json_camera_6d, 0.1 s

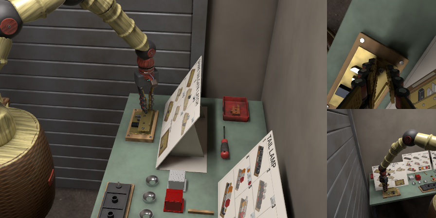R -70 -11 1720, 0 80 59, 90 -26 36, 16. Base. Camera 1078, 0 -80 -59
{"arm": {"position": [-0.070, -0.011, 1.720], "rotation": [-0.443, -0.532, 0.721, 0.896, -0.265, 0.355], "gripper": 0.016}, "base": [0.000, 0.000, 0.000]}

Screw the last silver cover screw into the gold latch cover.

{"arm": {"position": [-0.069, -0.010, 1.720], "rotation": [-0.817, -0.342, 0.464, 0.576, -0.486, 0.657], "gripper": 0.007}, "base": [0.000, 0.000, 0.000]}
